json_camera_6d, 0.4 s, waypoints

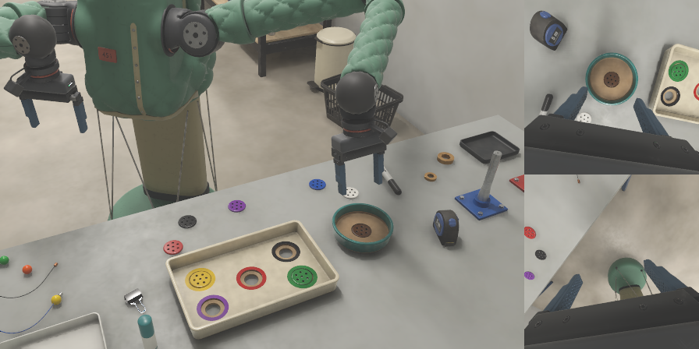R -465 -116 1179, 0 79 61, -98 -12 16, 110. L 219 20 1153, 11 91 40, -91 25 -32, 83. Camera 852, -1 -79 -61
{"right": {"position": [-0.465, -0.116, 1.179], "rotation": [-0.196, 0.601, -0.775, -0.981, -0.116, 0.158], "gripper": 0.110}, "left": {"position": [0.219, 0.020, 1.153], "rotation": [0.390, 0.328, -0.861, -0.914, 0.251, -0.318], "gripper": 0.083}}

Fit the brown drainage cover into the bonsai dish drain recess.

{"right": {"position": [-0.465, -0.116, 1.179], "rotation": [-0.195, 0.601, -0.775, -0.981, -0.115, 0.157], "gripper": 0.110}, "left": {"position": [0.196, -0.041, 1.169], "rotation": [0.390, 0.331, -0.859, -0.914, 0.249, -0.319], "gripper": 0.110}}
